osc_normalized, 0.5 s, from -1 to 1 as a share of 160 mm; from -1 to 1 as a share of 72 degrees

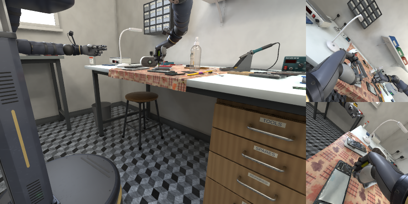R 587 -149 817, 1 18 -98, 14 97 18, 3, tips 15 37 123, 24 56 125, 6 54 125, -10 43 56, -22 42 51. L 470 231 905, 29 -96 0, -96 -29 0, 35, tips 15 -22 124, 24 -72 125, 6 -72 125, -10 -40 66, -22 -39 59. Base. Camera -222 -693 856, 77 56 -29, 59 -81 0

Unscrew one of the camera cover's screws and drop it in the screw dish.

[0.000, 0.000, 0.000, 0.000, 0.000, 0.000, 0.97, -0.001, -0.110, 0.041, 0.013, 0.062, 0.025, 0.000, 0.052, 0.020, 0.000, 0.000, 0.000, 0.000, 0.000, 0.000, 0.000, 0.000, 0.000, 0.000, 0.000, 0.000, 0.28, 0.000, 0.000, 0.000, 0.000, 0.000, 0.000, 0.000, 0.000, 0.000, 0.000, 0.000, 0.000, 0.000, 0.000, 0.000, 0.000, 0.000, 0.000]
